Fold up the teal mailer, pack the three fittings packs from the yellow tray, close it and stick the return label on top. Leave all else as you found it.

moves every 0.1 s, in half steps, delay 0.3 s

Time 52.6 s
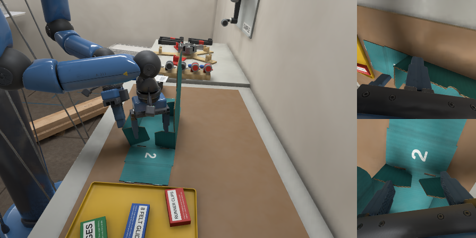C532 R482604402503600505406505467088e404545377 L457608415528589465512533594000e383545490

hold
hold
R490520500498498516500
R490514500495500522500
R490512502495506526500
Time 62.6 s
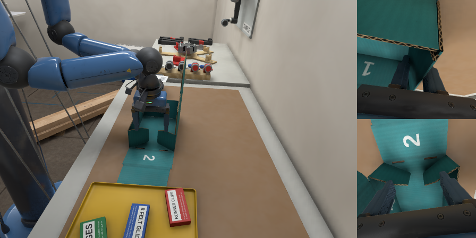C532 R482603406502600507400501503085e406545378 L491613456551586495509501600015e388546483

hold
R492524492496500504503 L514514504
hold
hold
hold
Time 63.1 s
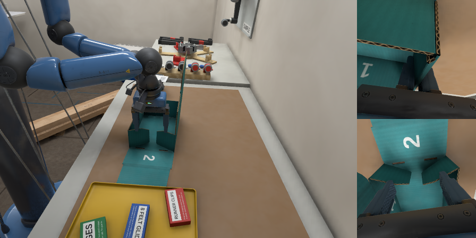C532 R482603406502600507400501503084e406545378 L492613456551586495509501600013e388546482

hold
hold
R494524492
hold
hold
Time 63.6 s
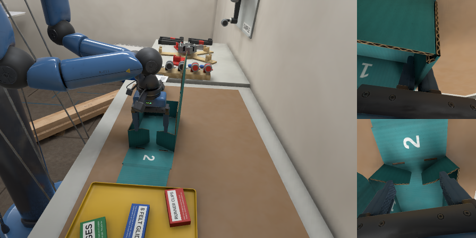C532 R482603406501600506400501504085e406545378 L492613456551586495509501600013e388546482

L510512504500500500504
L510514504
L510518504
L510524504
L510534504
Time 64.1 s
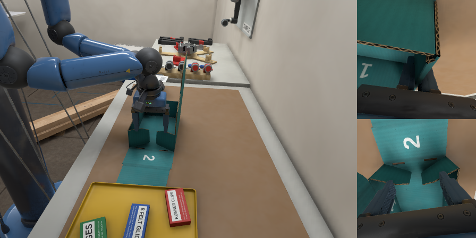C532 R482603406501600506400501504085e406545378 L492613456551586495509501600013e388546482

L508542504500498502504
L506544504
L504540504
L504540504500500502500
hold
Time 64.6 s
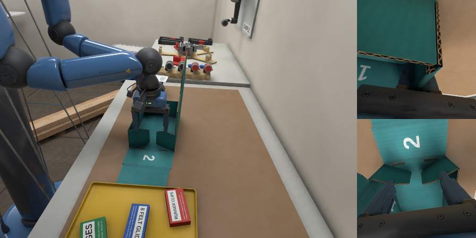C532 R482603406501600506400501504085e406545378 L493616456552585495509500600014e389546482

hold
R498522494 L504518504500500500490
R498514490 L504504504
R500490482 L504498504
R503468474500502500500 L506494502500500498500
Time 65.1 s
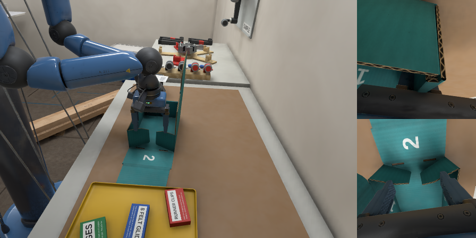C532 R482603405500600506400500504086e406545378 L493617456550586495509501600014e390546482

R505456472500514500500 L502492500
R501464464498532502500 L500494500
R497482448498560502500 L498498506
R496498434498584504460 L502498512
R494504426496596504460 L503500520
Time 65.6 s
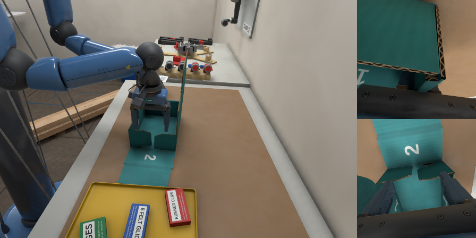C532 R482596400500600505401499511087e405545377 L493616457551586495509500600013e389546482

R494504422496598504460 L503500528
R494504422496600502500 L501500530
R492506424496600502460 L501500526
R492512432496592502460 L500502518
R495522442496578502460 L500506508
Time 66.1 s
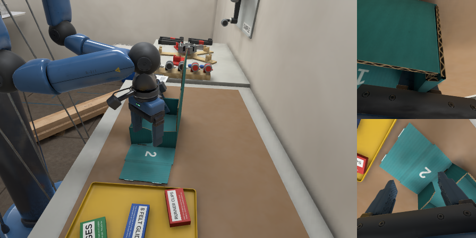C532 R481595378500600503450498586058e401546374 L494616463551586495509500600013e388546482

R497546462498550500460 L500510502
R498566482498524500460 L500512500
R498562494498510500471 L500512500
R500542500
R502522502
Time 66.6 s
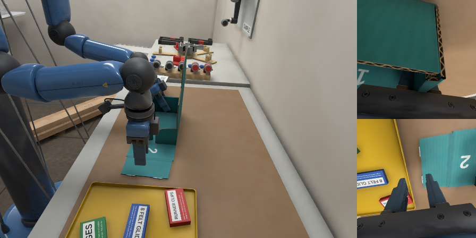C532 R480603365500600501506499600022e400546372 L494617465550586495509501600013e388546482

hold
hold
hold
hold
R502510502
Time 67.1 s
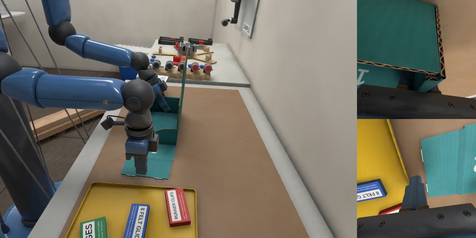C532 R480611365500600500509500600000e400546372 L494617465550587495509500600013e389546482

R502522502
R504534504
R504544504
R504538502
R504526504
R502512512
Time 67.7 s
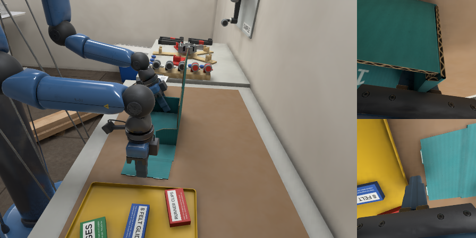C532 R480617366500600500509500600000e402545372 L494617465550587495509500600013e389546482

R502502518502500500500
R502498516506500500500
R504492512512500498500
R504484514522500499500
R502476516530500497500
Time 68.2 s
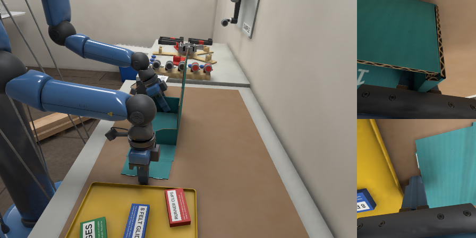C532 R480621368500600501509499600000e403545372 L494617465550587495509500600013e389546482

R502474516534500497500
R501478520532500497540
R503480522524500499540
R503482526516500498540
R505484530506500494540
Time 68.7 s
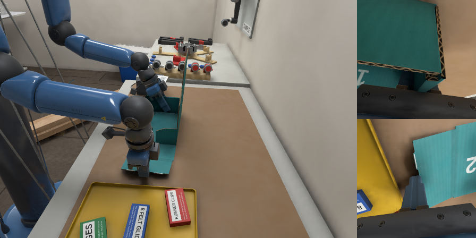C532 R481616370502597522509477597000e402545371 L494617465550587496509500600013e389546482

R505488530494502490540
R507482520484504482528
R510482514481506475500
R512484512477506469500
R514484512475506465500
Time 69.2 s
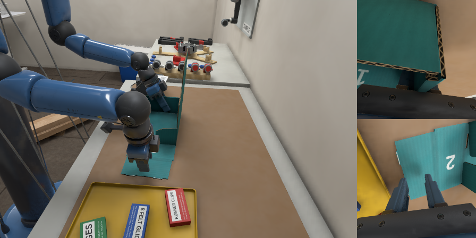C532 R482611376509596527507473596048e397546372 L494617465550587495509500600013e389546482

R512482514477506467500
R510480514479504469500 L500510498
R510476518483504474500
R509472526487502478500
R509468538492502484500
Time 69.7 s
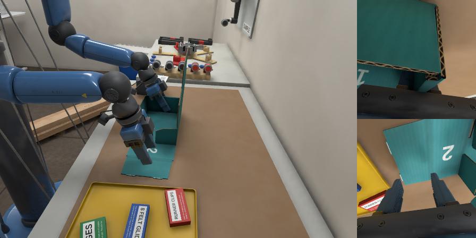C532 R484605380540592502508494600054e382546373 L494617465550587495509500600013e389546482

R509470550496502492500
R508474558
R508480560
R506488562502498500500
R506496562
